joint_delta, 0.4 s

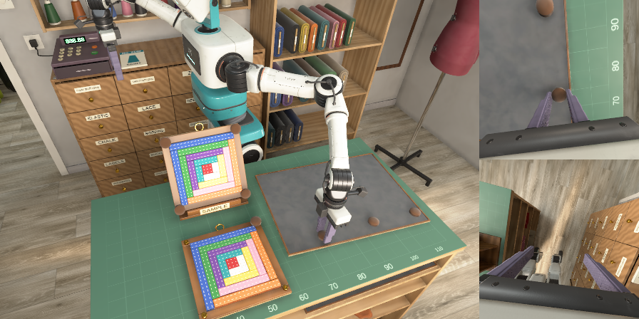R joints 125 30 -99 95 -59 96 -116, 424 -116 343, 0 0 -100, 0 -100 0, 128. L joints 84 135 -112 78 -79 65 -67, -41 722 32, 0 0 -100, 11 99 0, 36. Torso joints 395. Base. Camera 474 1168 939, -31 -67 -68, -91 42 0

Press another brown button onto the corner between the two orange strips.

R500499500499500501500500 L466437584465513565535464 B500500500
